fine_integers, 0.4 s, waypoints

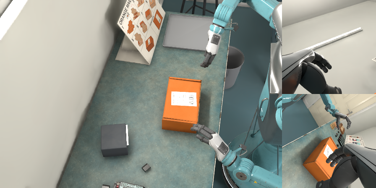R 437 -98 970, 32 2 -95, -1 100 2, 53, tips 15 13 125, 22 81 126, 4 81 125. L 420 293 974, 86 -43 -28, -31 0 -95, 53, tips 15 -13 124, 21 -81 125, 4 -81 125. Base. Camera 429 959 2114, 18 -57 -80, -97 -24 -5
43709,-9781,97035,-106,28179,329,5339,1542,1250,12484,2154,8091,12574,382,8087,12518,42029,29337,97352,-12480,17450,-14246,5304,1497,-1310,12429,2089,-8116,12492,444,-8110,12507,0,0,0

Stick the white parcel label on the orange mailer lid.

42882,-12805,97515,-124,28236,265,5372,1556,1223,12484,2151,8112,12575,387,8094,12582,42055,29289,97417,-12489,17441,-14237,5296,1504,-1284,12429,2086,-8136,12493,449,-8053,12475,-9,4,0
